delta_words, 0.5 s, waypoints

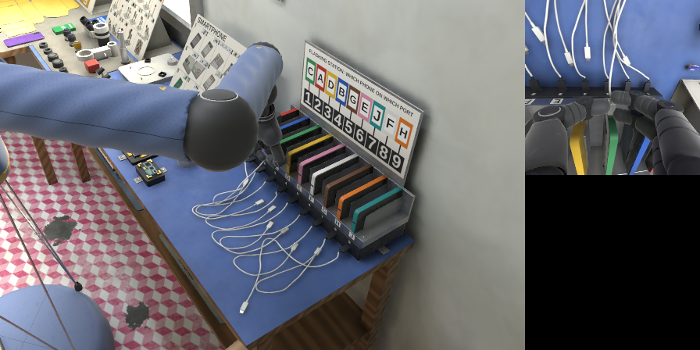R 28 890 1091, 8 97 24, -58 -15 80, 1, tips 0 -15 159, 15 6 161, -15 12 161. Base. Camera 1001, 1 66 75, 100 -1 0

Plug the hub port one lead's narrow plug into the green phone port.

R right 1 up 1 away 1 tipaway 0 close 1t500508495i500493496m500491495 B500500500
